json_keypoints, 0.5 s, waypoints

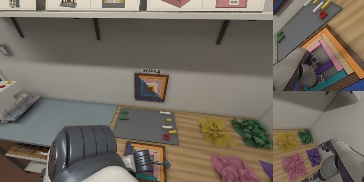R 595 35 522, 0 0 -100, 100 0 0, 96, tips 15 -12 123, 21 106 124, 4 106 125, -13 107 122, -28 104 102. L 276 285 30, -14 -17 -98, -61 -76 22, 12, tips 15 -28 124, 15 -67 125, 7 -42 72, -10 -40 65, -21 -39 59. Base. Camera 96 75 739, 42 70 -58, 86 -52 0
{"right": {"points": [594.8, 34.9, 642.2, 536.8, 34.8, 522.1, 652.8, 34.8, 522.2], "thumb": [14.9, -12.0, 123.1], "index": [21.1, 105.6, 124.2], "middle": [3.9, 106.3, 125.3], "ring": [-12.6, 106.7, 121.6], "little": [-28.2, 104.4, 102.2]}, "left": {"points": [292.8, 305.9, 147.3, 266.3, 273.0, 33.8, 286.2, 297.5, 26.7], "thumb": [14.9, -27.5, 124.0], "index": [15.4, -67.2, 125.3], "middle": [6.6, -42.5, 72.2], "ring": [-9.8, -40.4, 64.7], "little": [-21.5, -39.3, 58.8]}, "base": [0.0, 0.0, 0.000]}

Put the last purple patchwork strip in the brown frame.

{"right": {"points": [594.8, 34.7, 642.3, 536.8, 34.7, 522.3, 652.8, 34.7, 522.3]}, "left": {"points": [289.3, 303.1, 144.5, 253.0, 258.6, 37.9, 272.0, 281.9, 26.6], "thumb": [15.1, -28.1, 124.0], "index": [15.4, -67.0, 125.3], "middle": [6.6, -43.5, 73.8], "ring": [-9.8, -40.4, 66.2], "little": [-21.2, -39.3, 59.1]}, "base": [0.1, -0.1, 0.000]}
